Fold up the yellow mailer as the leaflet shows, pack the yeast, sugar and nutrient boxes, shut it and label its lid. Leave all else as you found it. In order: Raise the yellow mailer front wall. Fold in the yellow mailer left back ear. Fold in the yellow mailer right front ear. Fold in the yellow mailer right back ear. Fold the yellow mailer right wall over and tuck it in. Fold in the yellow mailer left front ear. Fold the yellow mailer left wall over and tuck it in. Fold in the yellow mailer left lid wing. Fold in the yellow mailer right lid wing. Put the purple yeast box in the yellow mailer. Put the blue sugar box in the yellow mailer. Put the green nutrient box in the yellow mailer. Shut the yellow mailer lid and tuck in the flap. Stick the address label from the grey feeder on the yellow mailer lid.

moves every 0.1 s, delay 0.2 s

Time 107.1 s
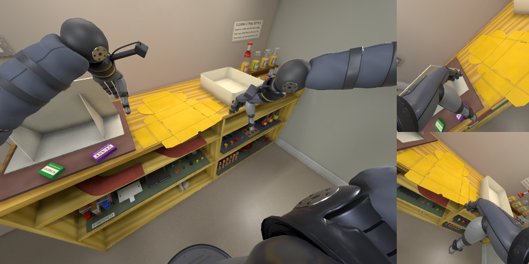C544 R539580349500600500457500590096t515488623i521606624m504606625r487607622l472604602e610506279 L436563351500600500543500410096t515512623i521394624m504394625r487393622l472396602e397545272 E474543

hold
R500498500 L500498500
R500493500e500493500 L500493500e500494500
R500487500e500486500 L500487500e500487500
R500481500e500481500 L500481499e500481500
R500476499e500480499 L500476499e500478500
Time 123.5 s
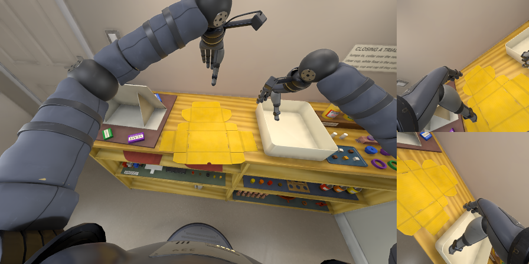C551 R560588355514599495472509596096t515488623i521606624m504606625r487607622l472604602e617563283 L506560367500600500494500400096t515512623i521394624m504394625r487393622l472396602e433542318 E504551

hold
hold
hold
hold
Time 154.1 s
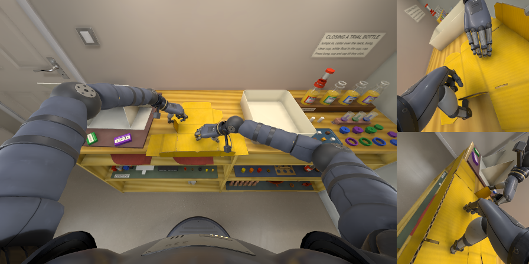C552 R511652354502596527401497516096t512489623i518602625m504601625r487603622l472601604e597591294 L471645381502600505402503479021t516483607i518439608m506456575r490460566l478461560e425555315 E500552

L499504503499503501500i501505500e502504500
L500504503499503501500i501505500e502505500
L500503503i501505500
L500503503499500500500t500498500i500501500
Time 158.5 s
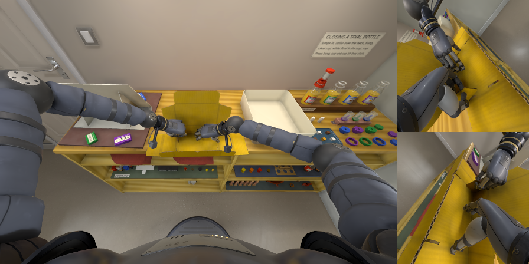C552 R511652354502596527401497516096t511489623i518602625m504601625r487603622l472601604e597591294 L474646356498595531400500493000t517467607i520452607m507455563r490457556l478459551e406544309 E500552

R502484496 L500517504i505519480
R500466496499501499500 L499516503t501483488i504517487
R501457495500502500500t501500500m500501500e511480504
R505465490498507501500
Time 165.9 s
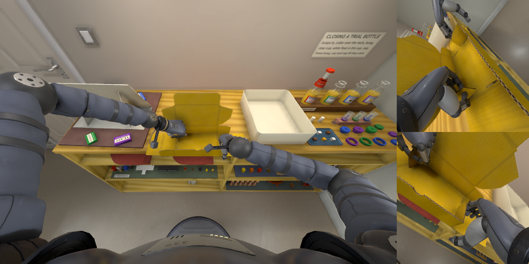C552 R528645333500600500497500600063t515508624i521585625m504586625r488586622l472588610e604601278 L474647357497595532400500493000t520467607i520453604m507455562r490457556l478459551e407545309 E500552

R486502503500507500500t500504500i500495500m500495500r500495500l500496500
R490502504499504500500t500504500i500495500m500495500r500495500l500496500
R494502505t500504500i500495500m500495500r500495500l500496500
R496501505t500504500i500501500m500495500r500495500l500497500
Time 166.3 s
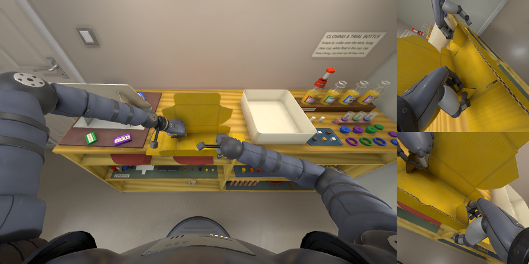C552 R523645333500600501507499600051t515514624i521579625m504580625r488580622l472583610e599604280 L474647357498595532400500493000t520467607i520453604m507455562r490457556l478459551e407545309 E500552

R497501505t500504500m500495500r500495500l500496500
R497502505500499500500t500504500m500495500r500495500
R497502505t500504500m500495500r500494500l500497500e500497504
R497502504500499500500t499504500m500495500r500494500l500496500
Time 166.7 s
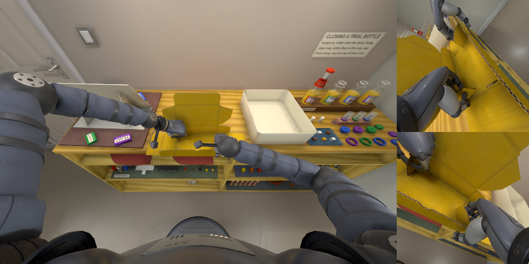C552 R522645334500600500508500600042t516519624i520579625m504573625r488573622l472578610e596605282 L474647357498595532400500493000t520467607i520453604m507455562r490457556l478459551e407545309 E500552

R497502503500499500500t499504500m500495500r500494500l500496500
R496502502499498500500t500504500m500495500r500494500l500496500
R495502502499498500500t500499500m500495500r500494500l500496500
R495502502500498500500m500495500r500494500l500495500
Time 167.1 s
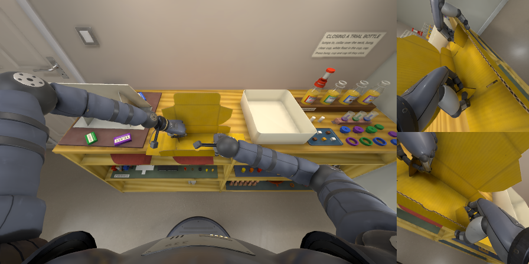C552 R520644334500600500506500600035t514523624i520579625m504567625r488566622l472574610e596604283 L474647357497595532400500493000t520467607i520453604m507455562r490457556l478459551e407545309 E500552

R495502502500498500500m500494500r500494500l500495500
R495502501m500494500r500494500l501494500
R495502501499498500500m500497500r500494500l501494500
R496503501t501515497i500493499m500497498r500506500l500499500
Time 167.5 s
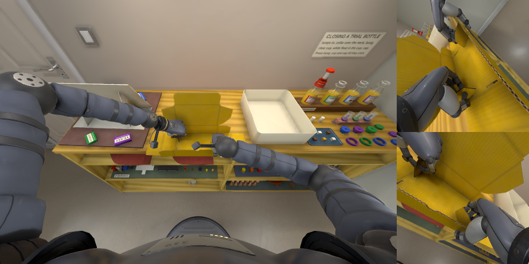C552 R519644333500600501504499600033t515521624i520579625m504560626r488558622l472568610e595604283 L474647357497595532400500493000t520467607i520453604m507455562r490457556l478459551e407545309 E500552

R496503502t503529491i500485497m501495496
R496503502500499500500t504538485i500480496m501492495
R496502503t504525491i500488498m501491496
R496501503i500493499m500490495
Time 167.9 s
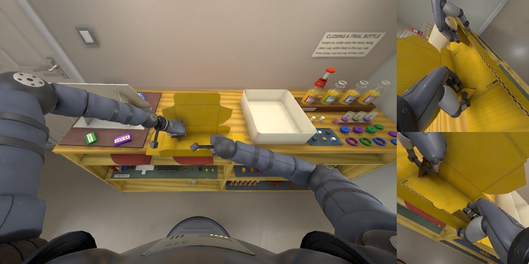C552 R517645332500600500501500600007t514539620i521565623m504558624r488564622l472566610e594605284 L474647357497595532400500493000t520467607i520453604m507455562r490457556l478459551e407545309 E500552

R495501504t505516493m500488494
R494501503500499500500t506521490i500490497m501482493r500494500l500493500
R494501503t507522490r500493500
R494501503i500490497m502482493l501494500
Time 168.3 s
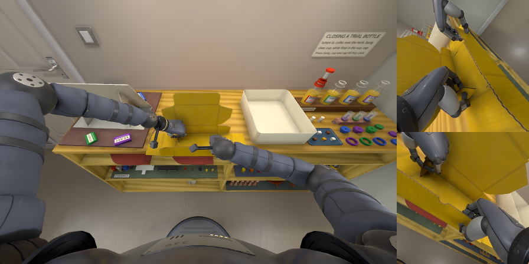C552 R516646332500600501501499600002t512541620i521560622m503557624r488563622l472565610e593605284 L474647357497595532400500493000t520467607i520453604m507455562r490457556l478459551e406545309 E500552

Rt508525489i500490497m504482492r500495499l501496499
Rm503481491
Rt507526488i499490496m499480490l500498500
hold
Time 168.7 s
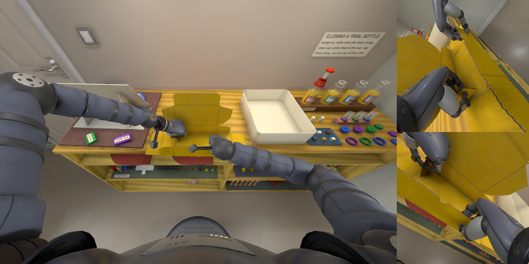C552 R516645332501600501501499600002t514540621i521559623m506555626r487556622l473558609e593605284 L473647357497595532400500493000t520467607i520453604m507455562r490457556l478459551e406545309 E500552

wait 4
Rt507520492i500492497m502486493
R497503503499501501500t502507498i500497499m501495498
R498503504499502501500t500499500i500501500m500501500r500501500l500501500
R499503505499502500500t500498500i500502500m499502500r500503500l500503500
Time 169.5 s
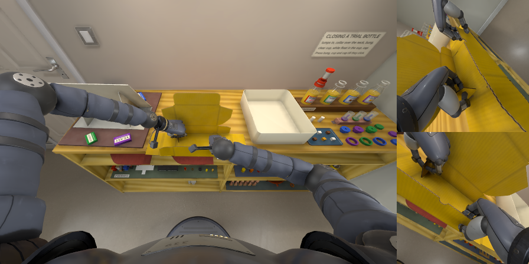C552 R516645332500600501501499600002t512539622i520559623m504555626r487556621l472557609e593605284 L474647357497595532400500493000t520467607i520453604m507455562r490457556l478459551e406545309 E500552

R501502506500502500500t500497500i500504500m499503500r500504500l500504500
R503502506500503500500t501497500i500505501m500504500r500505500l500505500
R504502506t502486501i500515502m500515499r500512500l500511500
R504502506499503500500t503482502i501514502m501515499l499514500
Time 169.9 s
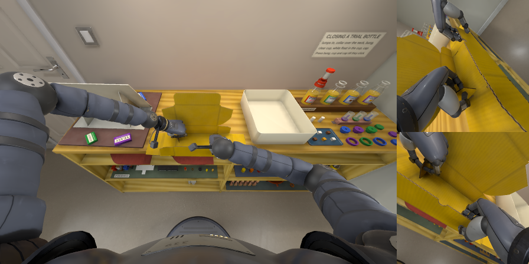C552 R517645333500600501504499600011t512535622i520563623m503558627r487559621l472561609e593605284 L474647357498595532400500493000t520467607i520453604m507455562r490457556l478459551e407545309 E500552

R505502506499503500500t503482501i501509501m501512499r500511500l500512500
R505502505500503500500t502492501r500507500
R506502505500503500500t501500500
R506502505500503500500t500503500
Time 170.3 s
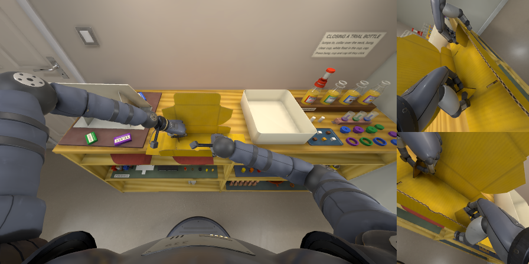C552 R518645334500600500507500600042t515517624i521575625m504573625r487571621l472575610e593605284 L474647357497595532400500493000t520467607i520453604m507455562r490457556l478459551e407545309 E500552

R507502506499503500500
R508502506t499501500i500498500
R508501506500502500500t499508500i500497500m500498500r500495500l500496500
R508501505500502500500t500516498i500494499m500496499
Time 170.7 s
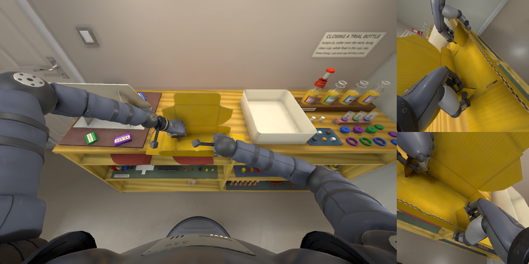C552 R522645335500600500512500599042t516517624i521575625m504574625r487574621l472576610e595605283 L474647357498595532400500493000t520467607i520453604m507455562r490457556l478459551e407545309 E500552

R508502504t501523495i500491498m500494498
R508502504t500515496i500494499m500497499
R508501504t498508498m500497500r500497500l500496500
R508501503t497501500i500499500r500496500
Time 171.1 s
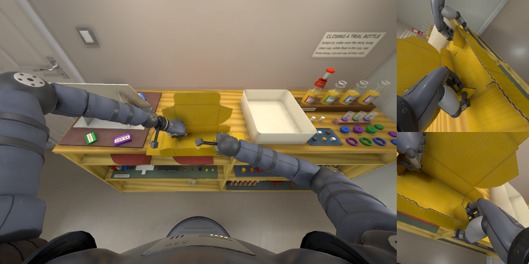C552 R525645335500600500514500599024t518529623i521569624m504569624r487570621l472572610e597605281 L474647357498595532400500493000t520467607i520452604m507455562r490457556l478459551e407545309 E500552

R507501502t498500501i500501501m500499501l500496500
R506502502t498488502i500506501m500506501r500507500l500507500
R506502501t498487502i500506501
R507502500t499490501e508495498
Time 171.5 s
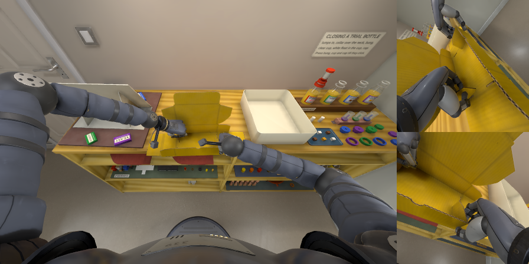C552 R528645335500600501514499599026t516527624i521569625m504569625r487567622l472569610e599604280 L474647357498595531400500492000t520467607i520452604m507455562r490457556l478459551e407545309 E500552

R507502499500498500500t500498500
R509502499500496500500
R509502499499496500500
R506501501t500501500
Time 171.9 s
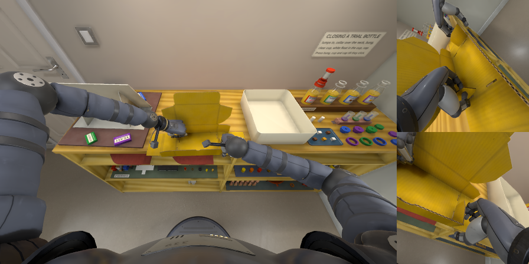C552 R531645334500600501511499599040t515519625i521573625m504573625r487574622l472576610e603602278 L474647357498595531400500492000t520467607i520452604m507455562r490457556l478459551e407545309 E500552

R502501502
hold
hold
R506498511499494503500t500497500i500504500m500504500r500504500l500504500 L497517498
R513494519498487507500t500488500i500512500m500512500r500512500l500513500 L497516498
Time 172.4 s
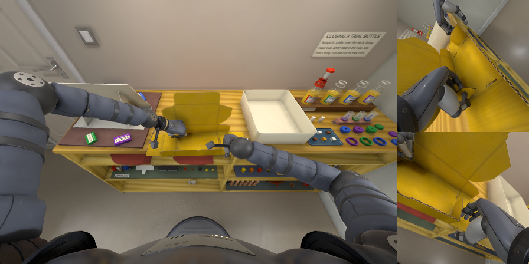C552 R533645333500600500509500600039t515520625i521573625m504574625r487574622l472576610e605601277 L474647357498595531400500492000t520467607i520452604m507455562r490457556l478459551e407545309 E500552

R518491522498485509500t500481500i500519500m500519500r501517501l501516498 L497515498
R517491521498485510500r500515500
R516491521498486510500l501506498
R516491521498486509500l499505498
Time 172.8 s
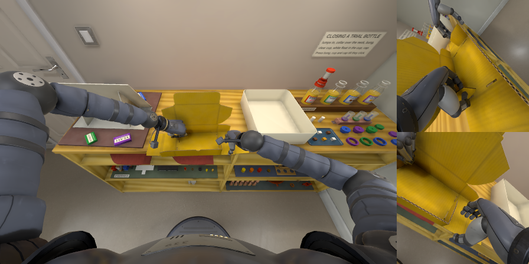C552 R538642339490600497492502600067t515506625i521588626m504588626r488588622l472590609e615592273 L474647356497595531400500492000t520467607i520453604m507455562r490457556l478459551e406545308 E500552

R516491522498486509500
R516491522498486509500
R515491522498486509500
R514492524498487508500 L497514498
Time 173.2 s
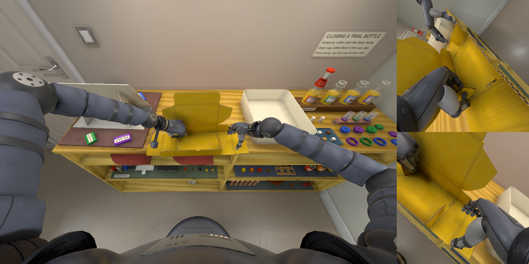C552 R544638346480598492473502596078t515500625i521593625m504593625r487594622l473592608e619586272 L474647356498595531400500493000t520467607i520453604m507455562r490457556l478459551e407545308 E500552

R509495530499491506500
R503500534499495504500e485502520
R497506532e482504522
R493512527500499500500
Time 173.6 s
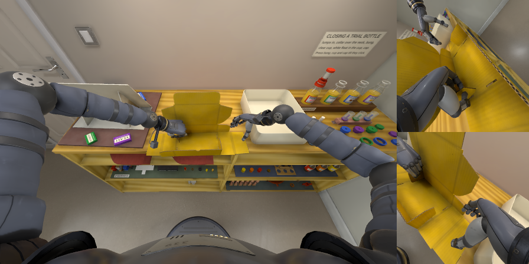C552 R549634356471595486457500590078t515500625i521593625m504593625r487594622l473592608e619583275 L474647356498595531400500493000t520467607i520453604m507455562r490457556l478459551e406545308 E500552

R488519516
R486523504
R490517489501503497500
R496507479502505495500
